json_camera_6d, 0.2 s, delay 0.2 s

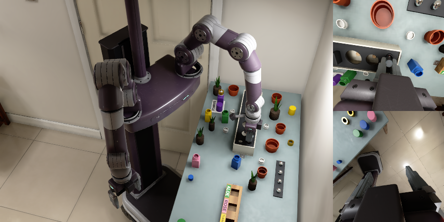R -147 313 1332, 5 70 71, -71 52 -47, 94. L 393 122 1704, 6 70 71, -31 69 -65, 17. Base. Camera 2210, -5 -70 -71
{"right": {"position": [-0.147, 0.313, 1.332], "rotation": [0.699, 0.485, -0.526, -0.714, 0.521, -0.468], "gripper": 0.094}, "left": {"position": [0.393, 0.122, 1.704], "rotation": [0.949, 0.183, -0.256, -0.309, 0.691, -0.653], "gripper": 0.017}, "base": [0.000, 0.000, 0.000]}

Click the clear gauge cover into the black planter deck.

{"right": {"position": [-0.147, 0.312, 1.332], "rotation": [0.699, 0.485, -0.526, -0.714, 0.519, -0.469], "gripper": 0.094}, "left": {"position": [0.391, 0.126, 1.704], "rotation": [0.946, 0.197, -0.259, -0.321, 0.692, -0.647], "gripper": 0.000}, "base": [0.000, 0.000, 0.000]}
